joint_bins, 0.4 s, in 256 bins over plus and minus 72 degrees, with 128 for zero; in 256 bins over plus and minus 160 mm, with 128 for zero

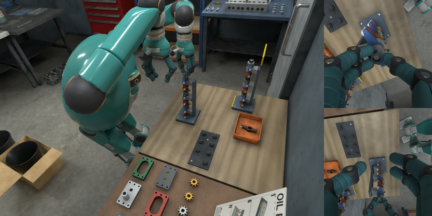R joints 156 93 -87 118 -47 109 88, 328 -255 378, 0 0 -100, -91 41 0, 33, tips 0 -26 145, 12 25 147, -12 25 147. L joints 130 32 -65 90 -71 102 -138, 408 -69 279, -1 -1 -100, -66 75 0, 11, tips 0 15 146, 12 -14 147, -12 -13 146. Torso joints 406. Base. Camera 431 -844 780, -14 72 -68, 99 9 -10

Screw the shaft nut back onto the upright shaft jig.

127 128 128 128 128 127 128 68 128 128 128 128 128 128 128 128 128 133 130 120 128 133 121 198 44 128 132 128 128 126 128 128 124 128 129 128 128 128
